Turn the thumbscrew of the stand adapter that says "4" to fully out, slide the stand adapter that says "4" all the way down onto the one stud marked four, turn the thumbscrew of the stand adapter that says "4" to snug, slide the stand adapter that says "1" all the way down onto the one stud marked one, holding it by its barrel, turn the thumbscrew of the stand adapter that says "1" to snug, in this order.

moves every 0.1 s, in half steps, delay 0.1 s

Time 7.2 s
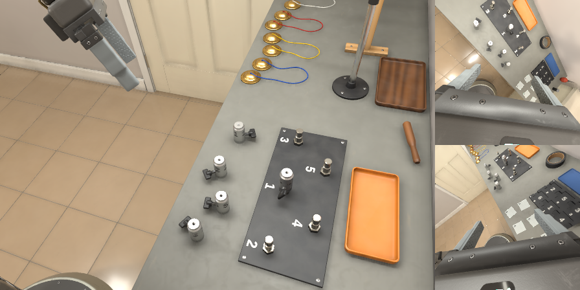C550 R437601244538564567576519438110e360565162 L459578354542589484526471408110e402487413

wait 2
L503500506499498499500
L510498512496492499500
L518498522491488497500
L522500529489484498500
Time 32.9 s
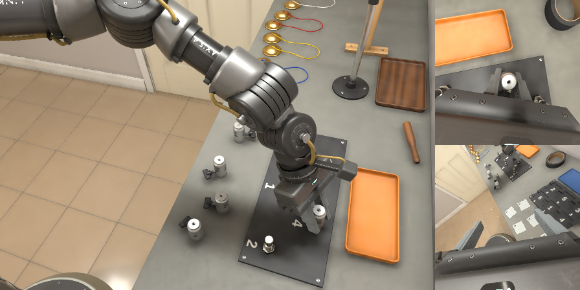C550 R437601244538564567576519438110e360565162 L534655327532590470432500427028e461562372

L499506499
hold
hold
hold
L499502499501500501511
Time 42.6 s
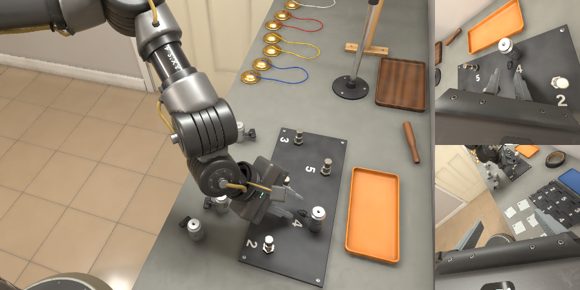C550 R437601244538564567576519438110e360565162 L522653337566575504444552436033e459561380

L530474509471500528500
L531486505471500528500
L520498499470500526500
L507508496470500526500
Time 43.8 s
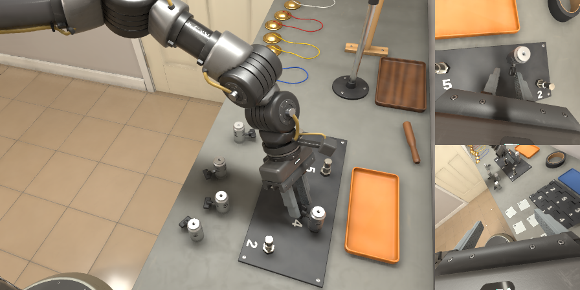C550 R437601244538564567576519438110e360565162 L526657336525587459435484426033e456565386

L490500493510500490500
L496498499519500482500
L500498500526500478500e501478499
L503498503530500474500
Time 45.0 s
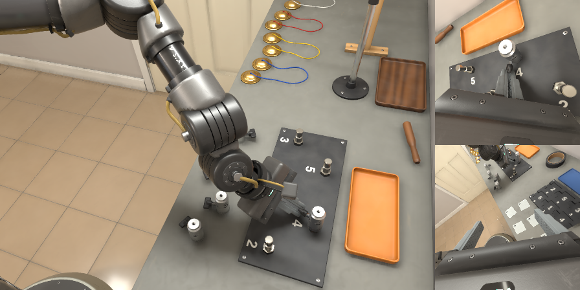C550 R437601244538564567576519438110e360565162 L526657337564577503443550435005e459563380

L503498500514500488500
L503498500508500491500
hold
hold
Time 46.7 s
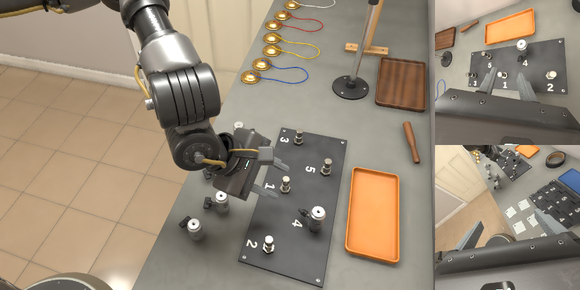C550 R437601244538564567576519438110e360565162 L514637343564576511458547422044e457554387

L463504577478468512500
L465506575478470512500
L465506572479470511500
L464504573478470509500
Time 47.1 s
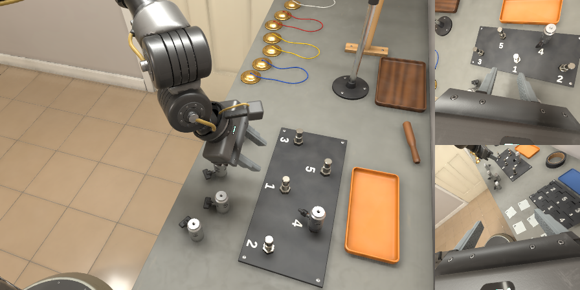C550 R437601244538564567576519438110e360565162 L506637359555583511473530408044e450553402

L463506575476470511500
L464506576476470511500
L463508580479470511500
L464510582480474509500
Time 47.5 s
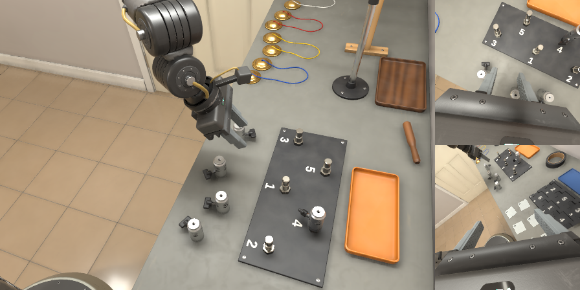C550 R437601244538564567576519438110e360565162 L498639374546588508493513401044e438554416

L470516576483478509500
L479522563486482506500
L493526540492488503500
L501526523496492502500
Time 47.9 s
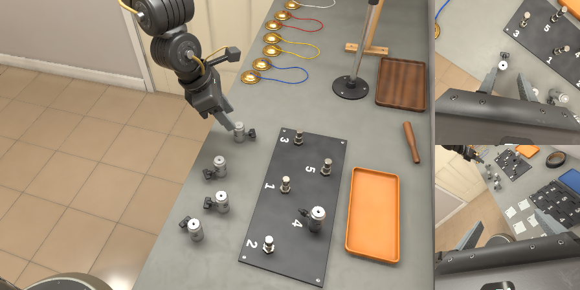C550 R437601244538564567576519438110e360565162 L493643389541591504508501400044e427554427

L503516506
L501506501499500501500
hold
L500498500500500500500
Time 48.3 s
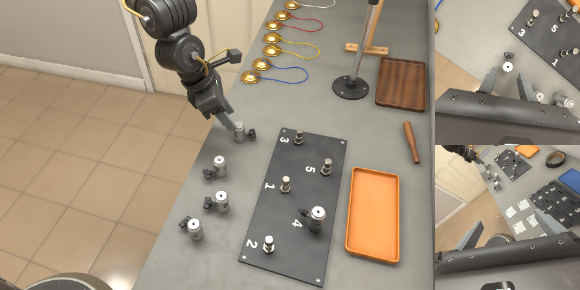C550 R437601244538564567576519438110e360565162 L493646391540592503510499400044e426555427

hold
L503506500
L507520498
L511532500
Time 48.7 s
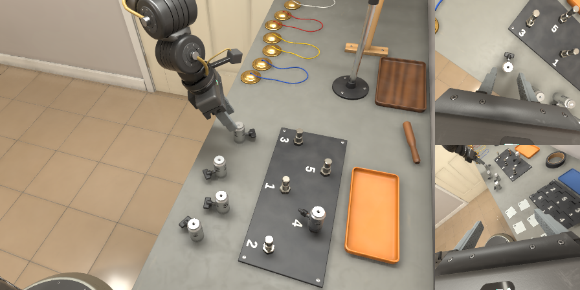C550 R437601244538564567576519438110e360565162 L494646391540592504510500400044e426555427

L517542502
L520544502
L517542502
L513532501e521506481
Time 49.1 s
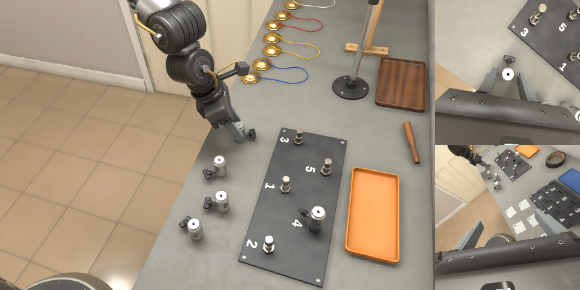C550 R437601244538564567576519438110e360565162 L497655391540592504510500400044e430557424

L508520500
L506510500
hold
hold
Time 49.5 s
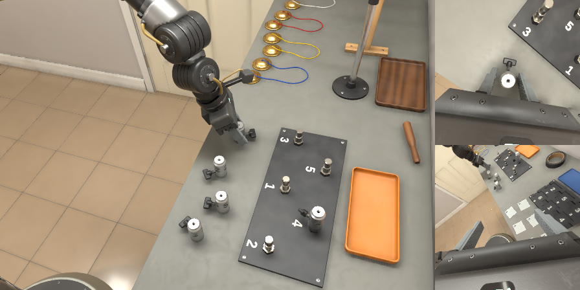C550 R437601244538564567576519438110e360565162 L499659391540592504510500400044e433558421

L500500500500500500472
hold
hold
hold
hold
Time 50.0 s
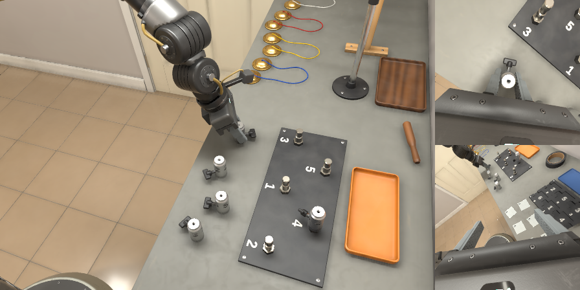C550 R437601244538564567576519438110e360565162 L499659391540592504510500400028e433558421

hold
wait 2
L500482500
L500462500
L499442499
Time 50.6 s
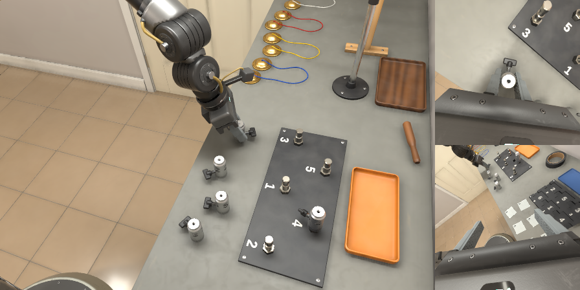C550 R437601244538564567576519438110e360565162 L499657391540592504510500400028e433558421

L501432493
L515434473
L531444447
L544466424
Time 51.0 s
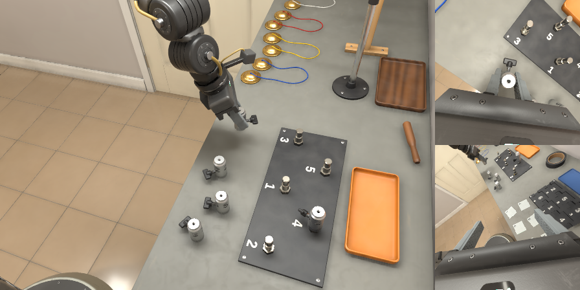C550 R436601244538564567576519438110e360565162 L501644388540592503510499400028e431555423

L550488415
L551498411500502500500e566494425
L550500412
L547498415
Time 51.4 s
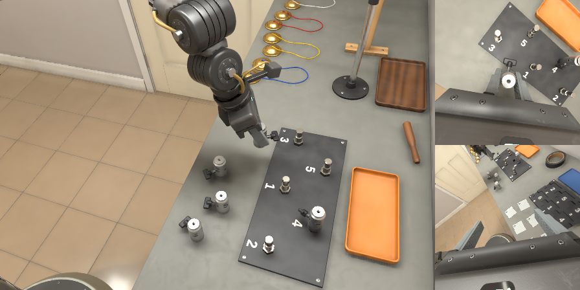C550 R437601244538564567576519438110e360565162 L512641370540592503509500400028e443554411

L542502421
L535506437
L527512451
L518514470
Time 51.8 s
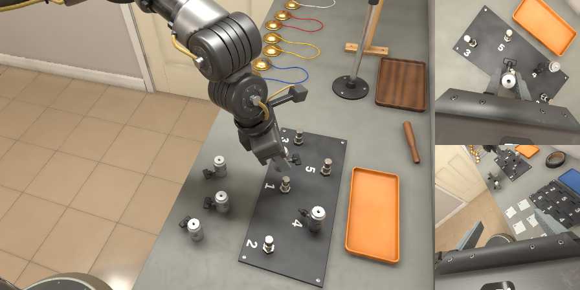C550 R437601244538564567576519438110e360565162 L520643355540592503509500400028e453554395

L509514484
L503508494
hold
hold
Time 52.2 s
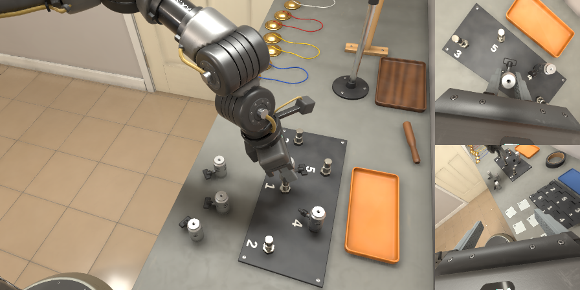C550 R437601244538564567576519438110e360565162 L522645352540592503509499400028e456556390

hold
L500500500
L500502500
L500508500
L500510500
L500510500501502499500
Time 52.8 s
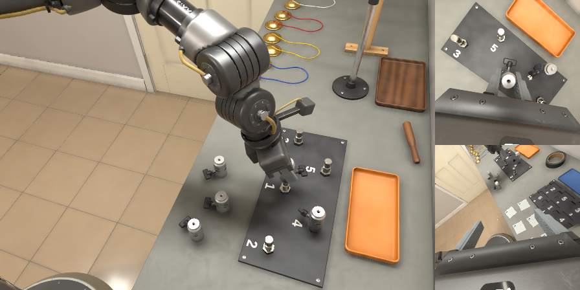C550 R437601244538564567576519438110e360565162 L522646352540592503509499400028e456557390

L499512501
L499518501500500500500
L500522500
L500524500
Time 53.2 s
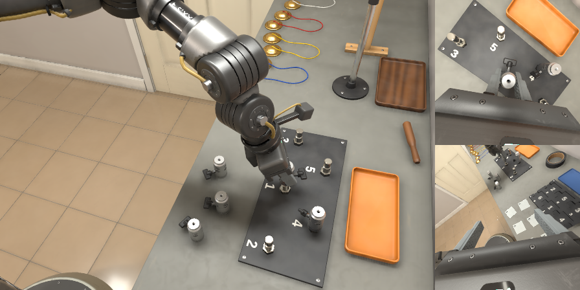C550 R437601244538564567576519438110e360565162 L522649352540592503508500400028e456558389

L500522500
L499520499
L499514499
L500510500
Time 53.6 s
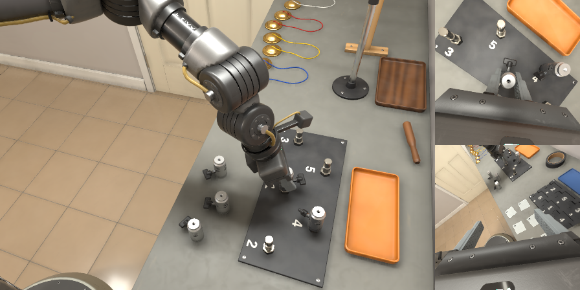C550 R437601244538564567576519438110e360565162 L522654352540592503508500400028e456561388

L500506500
hold
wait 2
L500502500500500500511
hold
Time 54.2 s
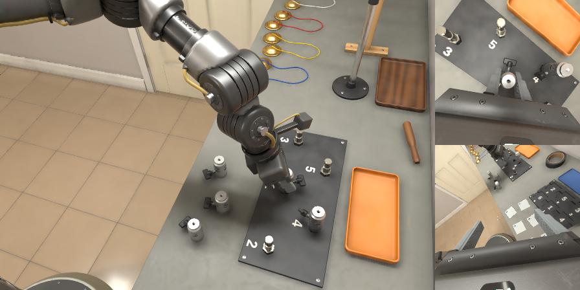C550 R437601244538564567576519438110e360565162 L522655352540592503508500400028e456561388

hold
hold
L508492500500500503500
L527478498500500506500
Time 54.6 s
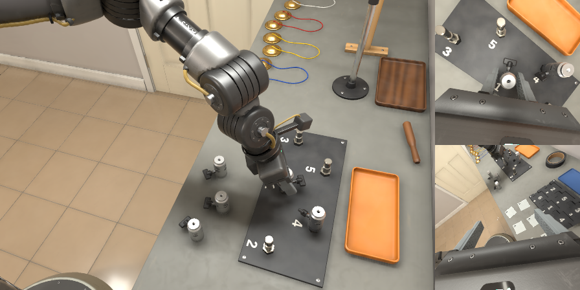C550 R437601244538564567576519438110e360565162 L522655352540592503508500400039e456562388

L542472493499500507500
L545480487499498507500
L534496488503498506500
L515512492511500502500
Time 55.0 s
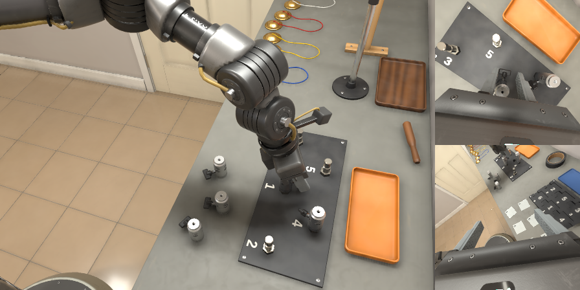C550 R437601244538564567576519438110e360565162 L530651351536593503509500400039e459560381

L501522499520500502500
L500522500523500502500
L503520503518500501500
L506516508
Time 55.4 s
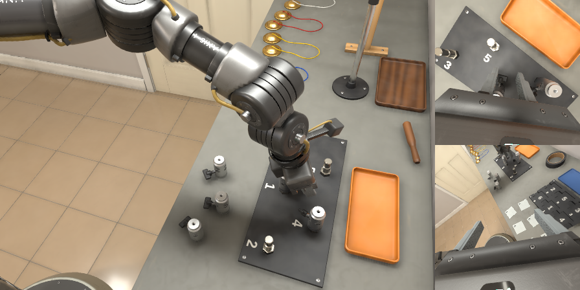C550 R437601244538564567576519438110e360565162 L532654350534593513509511401039e462563369

L506510514500500500470
L503502517493500499500
L500498514482500499500
L500498506469500498500
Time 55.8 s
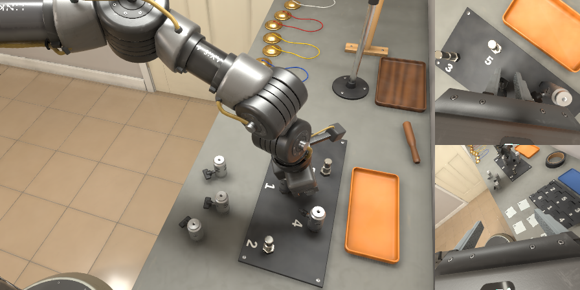C550 R437601244538564567576519438110e360565162 L533657352534593515509513401022e462564368

L500500500462500497500
L500500497460500496500
L500500497459500497500e474504566
L500498497459500497500
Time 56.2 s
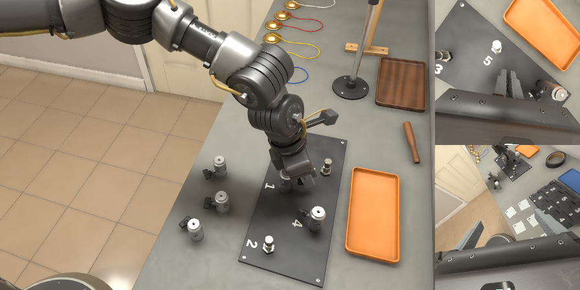C550 R437601244538564567576519438110e360565162 L533657353536593492509489401007e458565382

L500498497459500497500
L500498497457500496500
L499498499457500496500
L500496500459500497500
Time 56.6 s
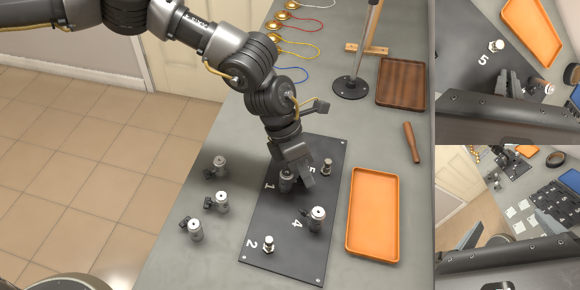C550 R437601244538564567576519438110e360565162 L533657352538586466509460409007e453568393

L503492503467500497500
L510486510
L512478508503500500525
L506470503523500502500
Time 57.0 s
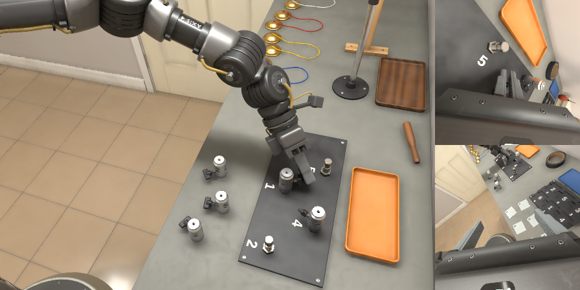C550 R437601244538564567576519438110e360565162 L534655353540576448508441419007e450572398

L497470492535500503500
L489472476540500504500
L486480471541500503500
L487492482541500503500
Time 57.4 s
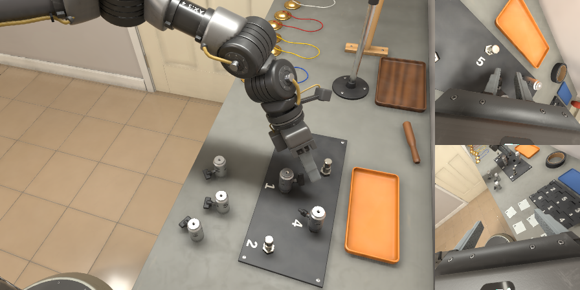C550 R437601244538564567576519438110e360565162 L534649352538586465509459409032e453564394

L488506492541500503500
L493514496541500503500
L494520500540500504500
L497524503537500505500
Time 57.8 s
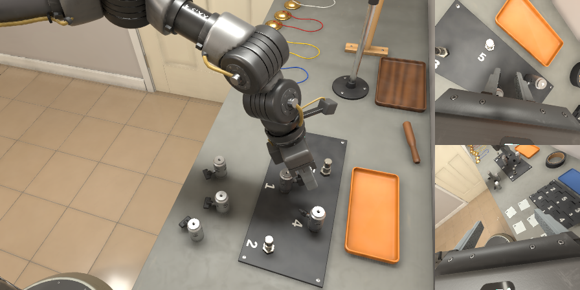C550 R437601244538564567576519438110e360565162 L532649349536593491509487401032e458560384

L499526504533500503500
L500528506528500502500
L503524508520500502500
L507520513510500501500
